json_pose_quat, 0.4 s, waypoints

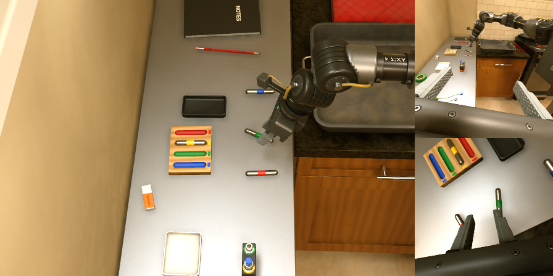R 428 -711 75, 42 -12 -90, -44 -89 -9, 34. L 481 34 295, -25 -95 -21, -95 28 -14, 110. Camera 575 6 1242, -1 -53 -85, -99 11 -6
{"right": {"position": [0.428, -0.711, 0.075], "rotation": [0.009, 0.947, -0.232, 0.223], "gripper": 0.034}, "left": {"position": [0.481, 0.034, 0.295], "rotation": [0.468, 0.428, -0.649, 0.420], "gripper": 0.110}}

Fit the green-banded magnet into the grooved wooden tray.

{"right": {"position": [0.430, -0.737, 0.055], "rotation": [0.061, 0.935, -0.286, 0.201]}, "left": {"position": [0.480, 0.034, 0.295]}}
